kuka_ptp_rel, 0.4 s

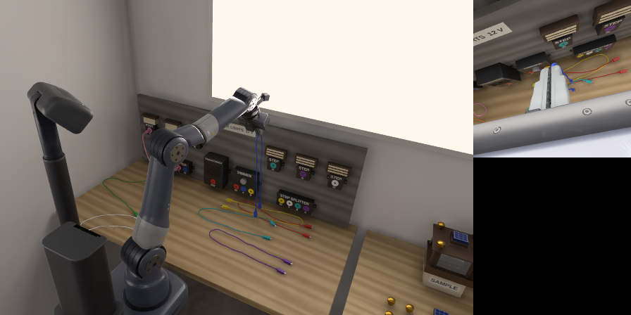R joints 17 23 49 9 70 -15, 627 -133 440, 62 -3 -79, -4 -100 0, 2. Torso joints 425. Base. Camera -566 -613 1037, 79 38 -49, 45 -89 4

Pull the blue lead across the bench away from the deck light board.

GRIP(0.3)
